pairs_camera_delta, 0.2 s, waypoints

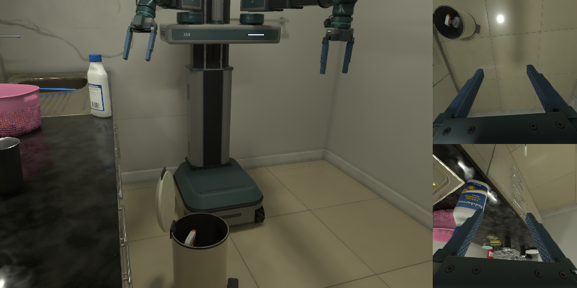R -281 -309 1136, -17 98 -10, 94 13 -31, 80. L 409 -257 1119, -2 93 37, 95 -10 28, 80. Camera 1188, 2 -93 -37

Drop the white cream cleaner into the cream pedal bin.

R: position x=-53 y=-2 z=+6 rotation rx=+0.7 ry=+1.9 rz=+0.5 | L: position x=+0 y=+0 z=+0 rotation rx=-0.1 ry=+0.0 rz=+0.0
